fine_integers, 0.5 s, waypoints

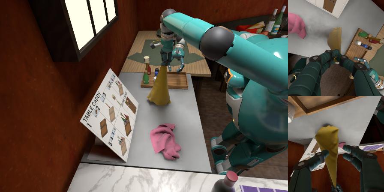R 418 -277 169, 19 75 -64, -97 25 1, 34, tips 0 -27 145, 12 25 146, -12 25 146. L 485 -90 310, 6 -19 -98, 35 -92 20, 0, tips 0 6 146, 12 1 146, -12 -4 148. Base. Camera 484 718 711, 11 -78 -61, -99 -11 -4
41785,-27694,16873,-14468,18655,6883,3446,0,-2662,14520,1151,2523,14637,-1152,2465,14641,48526,-8980,31025,28911,5255,361,0,0,592,14568,1152,80,14586,-1151,-434,14837,0,0,0

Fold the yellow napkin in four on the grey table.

44803,-23503,13873,-14985,18341,7087,3444,0,-2663,14496,1151,2578,14683,-1152,2472,14635,46638,-7708,30967,29678,-396,911,0,0,-988,13777,1152,1072,14110,-1151,1062,14131,0,-1,0
